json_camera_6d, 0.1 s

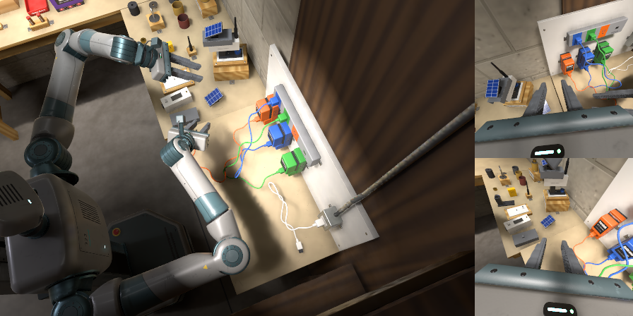R -132 -122 1212, 20 -41 89, 97 21 -13, 39. L -139 -298 1147, 78 10 62, 16 92 -36, 39. Base. Camera 1278, -3 -36 -93
{"right": {"position": [-0.132, -0.122, 1.212], "rotation": [0.137, -0.887, -0.440, 0.969, 0.212, -0.125], "gripper": 0.039}, "left": {"position": [-0.139, -0.298, 1.147], "rotation": [0.607, -0.381, -0.697, 0.164, 0.919, -0.360], "gripper": 0.039}, "base": [0.000, 0.000, 0.000]}

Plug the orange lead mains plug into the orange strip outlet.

{"right": {"position": [-0.163, -0.089, 1.265], "rotation": [0.015, -0.906, -0.423, 0.998, 0.041, -0.054], "gripper": 0.039}, "left": {"position": [-0.139, -0.298, 1.148], "rotation": [0.607, -0.382, -0.697, 0.164, 0.919, -0.360], "gripper": 0.039}, "base": [0.000, 0.000, 0.000]}
